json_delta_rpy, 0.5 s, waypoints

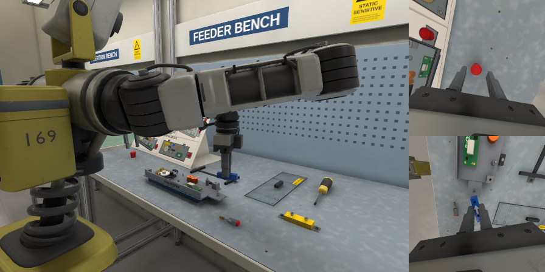R 347 -206 106, 0 -1 -100, 97 23 -1, 13. L 523 437 62, -3 -17 -99, -99 15 0, 45. Base. Camera -221 -506 343, 82 54 -20, 55 -83 0

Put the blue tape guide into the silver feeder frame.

{"right": {"position": {"x": 54.5, "y": 200.8, "z": -9.0}, "rotation": {"roll": 0.5, "pitch": -0.4, "yaw": -19.6}, "grip": 0.00}, "left": {"position": {"x": 0.0, "y": 0.0, "z": -0.2}, "rotation": {"roll": -0.1, "pitch": 0.0, "yaw": 0.0}}, "base": {"forward": 0.1, "left": 0.1, "turn_left": 0.0}}
